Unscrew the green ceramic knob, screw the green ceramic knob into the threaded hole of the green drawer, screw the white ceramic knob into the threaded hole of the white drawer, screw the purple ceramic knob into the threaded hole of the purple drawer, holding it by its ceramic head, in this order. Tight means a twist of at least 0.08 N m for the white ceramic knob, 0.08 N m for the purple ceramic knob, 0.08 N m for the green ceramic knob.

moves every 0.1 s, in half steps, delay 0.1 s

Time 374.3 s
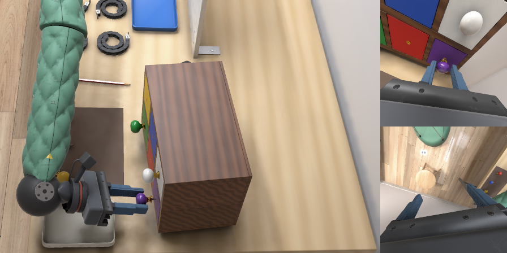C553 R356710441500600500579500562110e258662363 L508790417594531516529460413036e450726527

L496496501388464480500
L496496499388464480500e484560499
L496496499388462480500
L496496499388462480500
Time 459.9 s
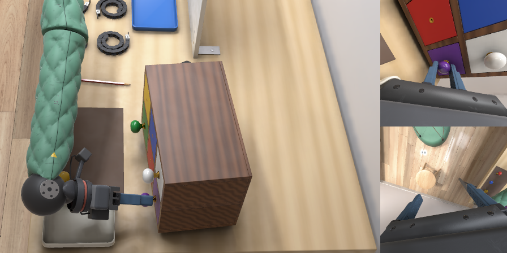C553 R356710441500600500579500562110e258663363 L510790418594531516534432435028e450729528

L498492500611538518500e499454465
L500492500611538518500e497450463
L500492500611538518500e495454462
L500492498609538518500e492456458
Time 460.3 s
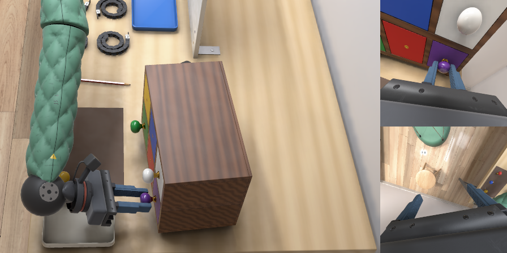C553 R356710441500600500579500562110e258663363 L510790418594531517515507401029e451718524

L500492498607538517500
L498494498607538517500
L498494498611538518500
L498494498610536520500
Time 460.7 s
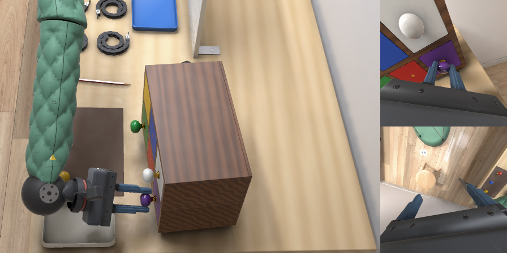C553 R356710441500600500579500562110e258663363 L510790418594530516486576436028e450707519

L498494498610536520500e482460447
L498494498608536520500
L498494498611538518500
L498494500595532515510
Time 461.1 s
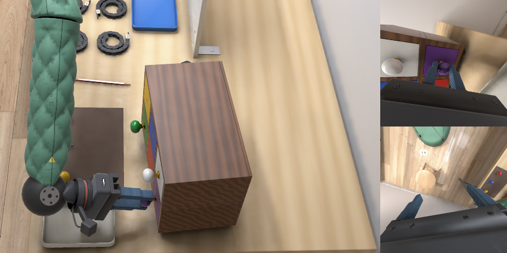C553 R356710441500600500579500562110e258663363 L510790418594531516466593517028e448697511

L498494500518508502508
L498494500437480489500e503538505
L498494502395466483500
L498496502386462479500
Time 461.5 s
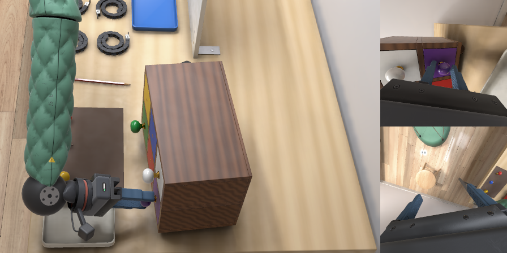C553 R356710441500600500579500562110e259663363 L510790418594531516470595491036e449699514

L498498502388462480500
L496498499386462479500e501562515
L498496502388464480500
L496496499388464480500
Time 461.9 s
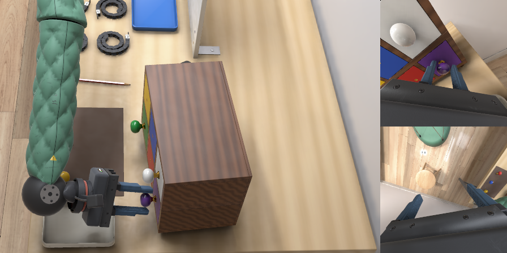C553 R356710441500600500579500562110e258663363 L510790418594531516495557418036e451710520

L498496502390464480500e496562509
L498496502388462480500
L498496500388464480500
L496498501390464480500e491562506
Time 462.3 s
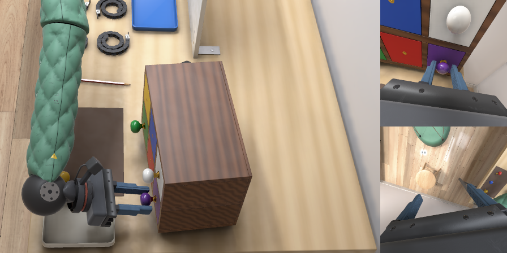C553 R356710441500600500579500562110e258663363 L510790417594531516523479405036e451722526

L498496502390464480500
L496494499390464480500
L496498501389464482500e486560499
L496498501392464480500
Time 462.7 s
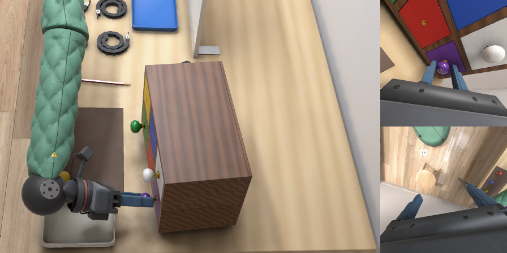C553 R356710441500600500579500562110e258663363 L510790418594532516535416460036e450733530

L498494502413472485500
L498496502447482489487
L498496500488496498500
L496496499532510504500e497488475
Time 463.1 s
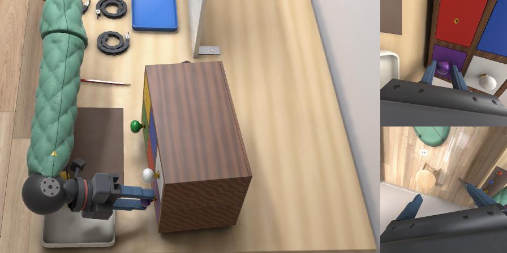C553 R356710441500600500579500562110e258663363 L510790418594531516531405502035e448739532

L496496499571524512500
L496494499597532515500
L498494500609538518500e503452464
L498494500611538518500
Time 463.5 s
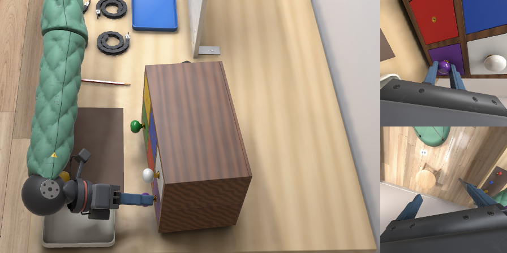C553 R356710441500600500579500562110e258663363 L510790418593532516535428439028e450730529

L498492500613538517500
L498492500613538517500
L500492500611538518500e496452460
L500492498611540518500e494452458
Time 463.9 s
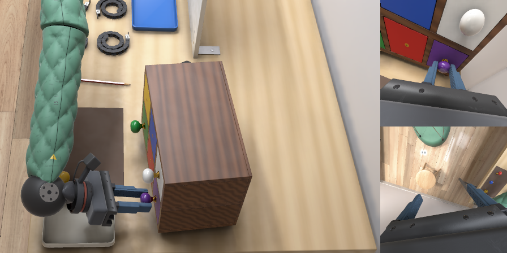C553 R356710441500600500579500562110e258663363 L510790418593531517521492403029e451722525

L500492498613540518500e492456460
L498492498613540518500e490458459
L498494498610538520500e487460453
L498494498612538520500
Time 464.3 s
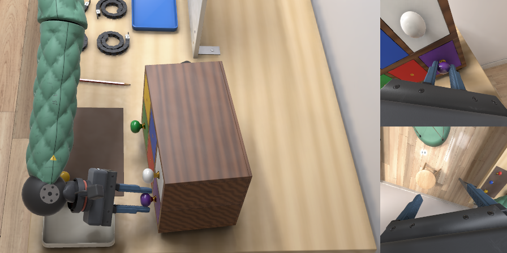C553 R356710441500600500579500562110e258663363 L510790418594531517487575435028e450707518

L496494497610538520500
L496494497610538520500
Re504510499 L496494499613538518500e478462447
L496494499603536516500
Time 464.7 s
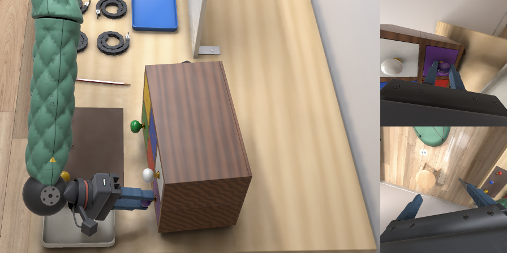C553 R356710441500600500579500562110e258663363 L511790418594531516467593516028e448697511

L496492499567522511500
hold
hold
hold
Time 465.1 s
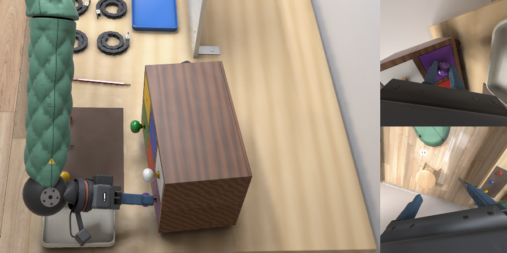C553 R357710441500600500579500562110e259663363 L511790418593531516464582545028e446693509

L496492499500502498500
hold
L496492499476494495510
L496492499435480487508
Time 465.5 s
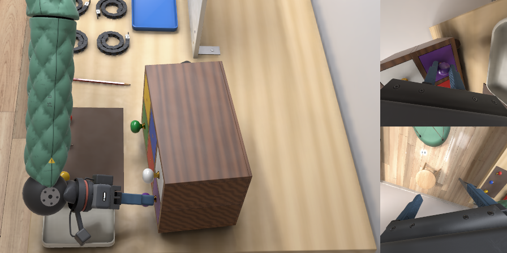C553 R356710441500600500579500562110e258663363 L511790418594531516465583544028e446693509

L496494499407468484500
L499500504400466482500e505562513
L500500502396466481500
L499498504396466481500
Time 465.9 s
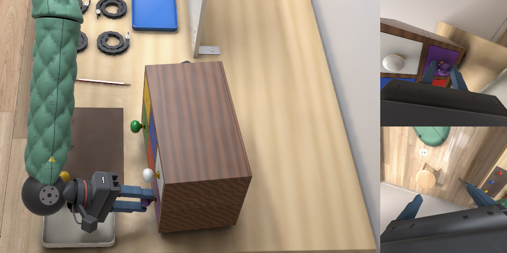C553 R356710441500600500579500562110e259663363 L511789417594531516476590464036e449703516

L496500501398466482500e500558510
L496496501394464481500
L496496499394466481500
L498496502396466481500
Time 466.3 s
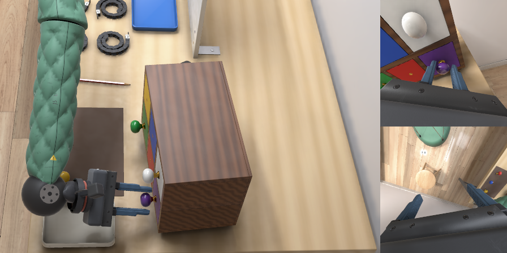C553 R356710441500600500579500562110e258663363 L510790417594531516502540409036e451713522

L498496502396466481500e495558505
L496496501396466481500
L498496502394466481500
L498496502394464481500e489556504
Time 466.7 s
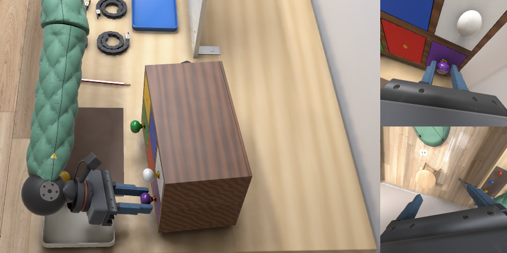C553 R356710441500600500579500562110e258663363 L510790418594531516527463411036e451724527

L498496502398466482500
L496496499394466481500
L496498501396466481500
L496496499398466482500e483556493
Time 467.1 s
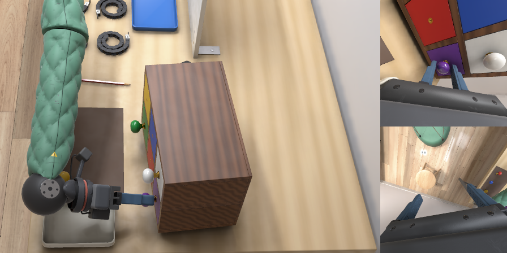C553 R356710441500600500579500562110e258663363 L510790418594531516535411471036e449735531

L498496500409470484500
L498496500429478488500
L496496501469490494488
L496496501510504500500
